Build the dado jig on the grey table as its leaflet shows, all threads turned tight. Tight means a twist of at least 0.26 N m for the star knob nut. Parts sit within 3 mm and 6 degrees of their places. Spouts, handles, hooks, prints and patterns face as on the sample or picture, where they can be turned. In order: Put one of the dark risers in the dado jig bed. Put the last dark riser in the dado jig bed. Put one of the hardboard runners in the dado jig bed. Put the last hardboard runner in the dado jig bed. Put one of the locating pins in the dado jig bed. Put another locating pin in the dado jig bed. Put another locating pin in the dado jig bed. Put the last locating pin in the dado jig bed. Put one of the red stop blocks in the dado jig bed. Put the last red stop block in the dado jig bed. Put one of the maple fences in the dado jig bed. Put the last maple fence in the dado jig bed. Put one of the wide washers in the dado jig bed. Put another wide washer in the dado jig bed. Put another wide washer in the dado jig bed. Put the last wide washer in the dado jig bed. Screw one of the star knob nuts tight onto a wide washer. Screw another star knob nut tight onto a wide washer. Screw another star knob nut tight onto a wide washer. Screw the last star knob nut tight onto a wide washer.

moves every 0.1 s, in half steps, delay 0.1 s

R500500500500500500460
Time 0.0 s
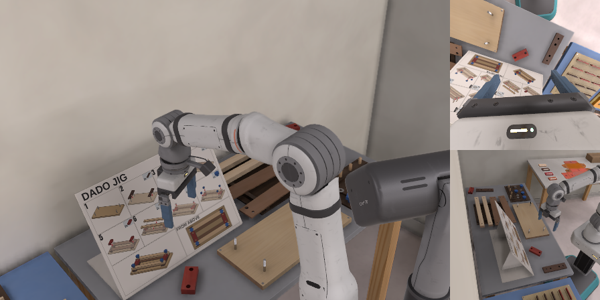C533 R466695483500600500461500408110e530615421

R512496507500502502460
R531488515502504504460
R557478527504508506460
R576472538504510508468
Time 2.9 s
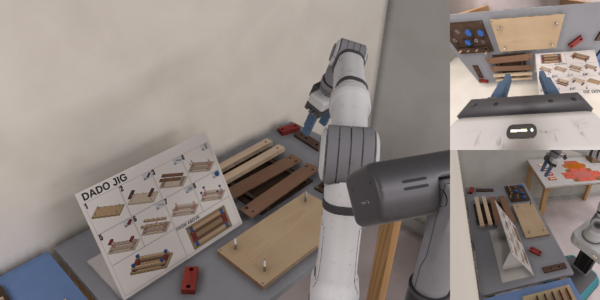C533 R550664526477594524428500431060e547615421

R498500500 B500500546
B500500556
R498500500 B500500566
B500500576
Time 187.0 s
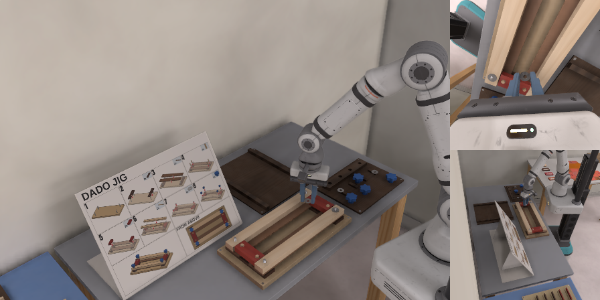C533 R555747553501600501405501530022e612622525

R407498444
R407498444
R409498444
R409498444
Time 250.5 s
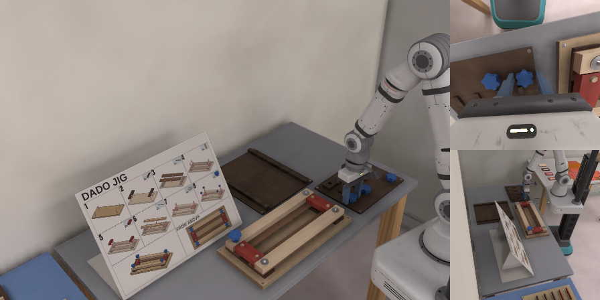C533 R594762573500600500420500440046e623622539

hold
R500500500500500500460
R500500500500500500466
hold
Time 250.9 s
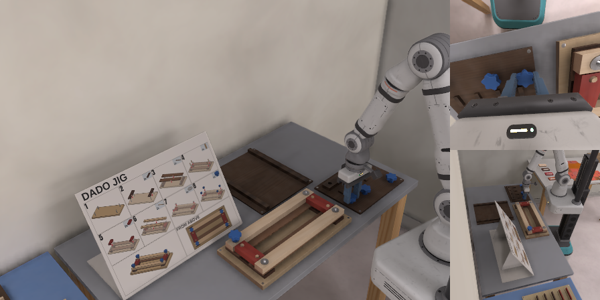C533 R594762573500600500420500440033e623622539

hold
R500490500500498500500
R500470498500494500500
R492452490500486500500
R479442475500474500500
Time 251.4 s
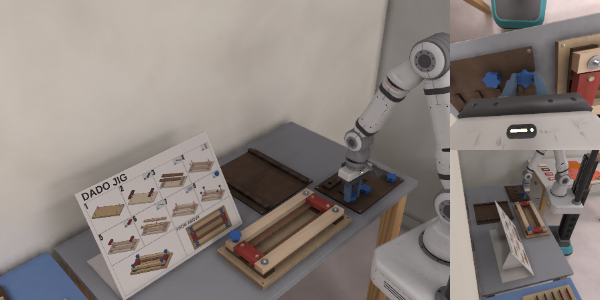C533 R594759573500600500421500439033e625621537

R470446461500466498500
R464458452500464500500
R462468450498464500500
R460476450498464500500
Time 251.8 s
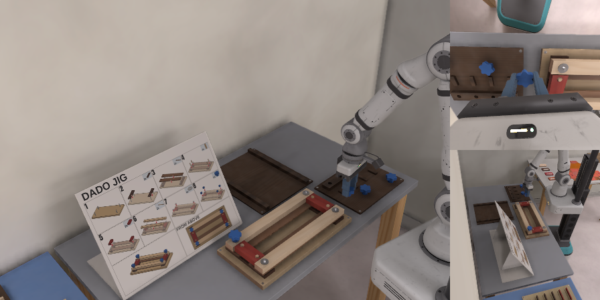C533 R589749565501600500436501423033e631617526

R460480450500464500500
R460484448500464500500
R464492454498466500500
R474506465498472500500
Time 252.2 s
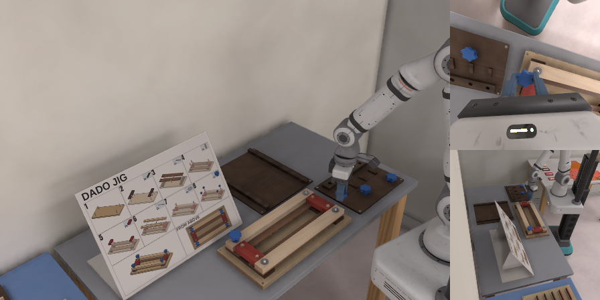C533 R581744555501600501459501409033e631616521

R483510479498482502500
R492506490
hold
hold
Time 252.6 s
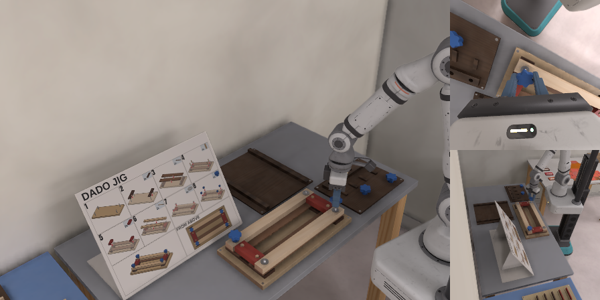C533 R577745549501600499472500404033e629616520

hold
hold
hold
R502500500
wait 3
R500502500
R500506500
R502510500
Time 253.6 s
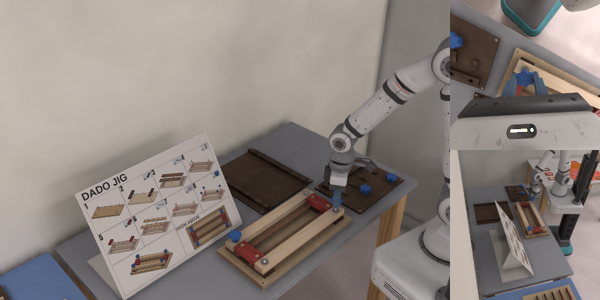C533 R577745549500600499472500404033e629616520

R502512500
R500512500
R500512500
R500510500
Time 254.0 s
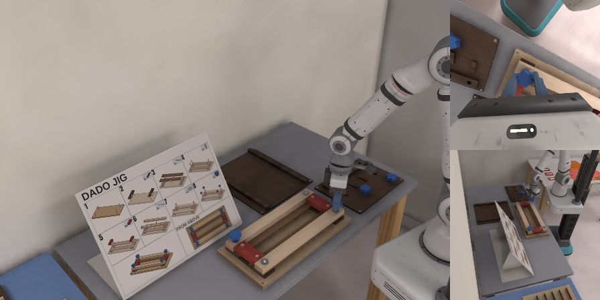C533 R577748549500600499472500404033e627617521

hold
hold
R500498498500538500500
R500498498500578498500
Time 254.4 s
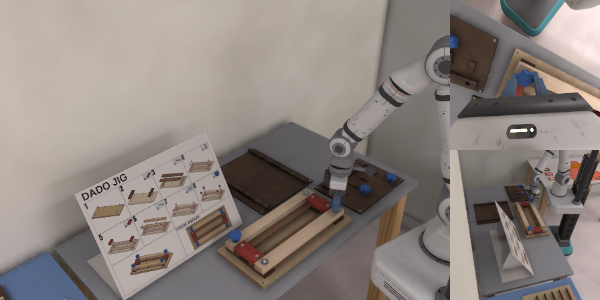C533 R577749549500600500472500404033e626617522

R500498498500600498500
R500498498500610500500
R500498498500614498500
R500498498500614498500
